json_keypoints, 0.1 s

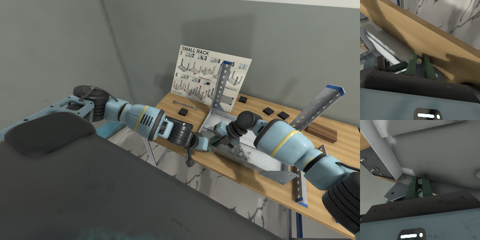R 493 67 25, -24 51 -83, -1 -85 -52, 12. L 460 74 23, 43 -46 -78, 0 86 -50, 18. Base. Head 28 49. Camera 133 38 575, 58 31 -75, 47 -88 0
{"right": {"points": [522.6, 6.0, 124.3, 493.4, 80.3, 33.3, 493.3, 53.1, 16.8]}, "left": {"points": [408.4, 129.1, 116.4, 460.4, 90.8, 13.5, 460.2, 58.0, 32.6]}, "base": [0.0, 0.0, 0.000], "head": [0.494, 0.850]}

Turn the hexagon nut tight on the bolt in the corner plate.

{"right": {"points": [522.6, 6.1, 124.1, 493.7, 75.5, 30.1, 493.5, 58.5, 19.7]}, "left": {"points": [408.3, 110.8, 123.3, 460.7, 82.8, 18.6, 460.6, 64.0, 25.5]}, "base": [0.1, 0.1, 0.000]}
